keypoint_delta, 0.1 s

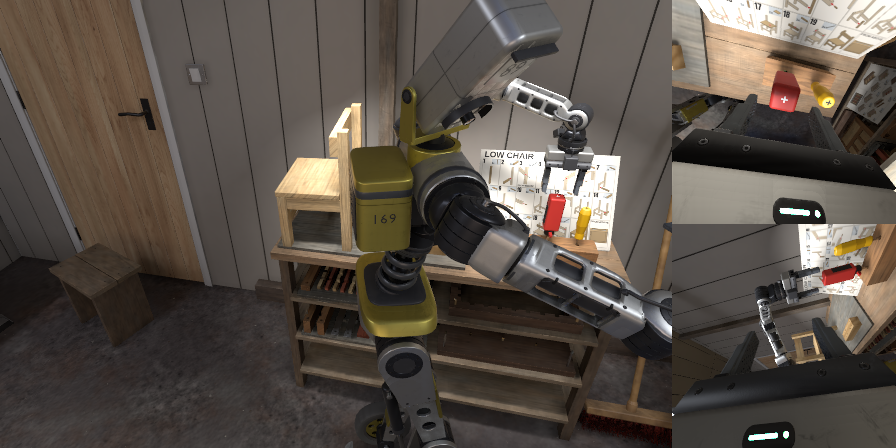R 680 483 776, -20 0 98, -2 100 -1, 76. L 610 606 1111, 1 100 2, 97 0 -26, 72. Base. Camera 1620, -2 53 85, 100 4 0

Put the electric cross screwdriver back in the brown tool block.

R500500500 L499462492499500501499500501 B500500500
